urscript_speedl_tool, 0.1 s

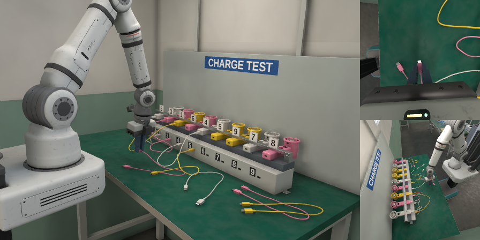R -158 409 1184, -12 99 12, 67 -1 74, 11. Base. Camera 472, 1 23 97, 100 -2 0

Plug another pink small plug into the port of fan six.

speedl(in_tool([0.009, 0.134, -0.063, -0.19, -0.01, 1.15]), a=5)
rq_move(255)
set_base([0.000, 0.000, 0.00])
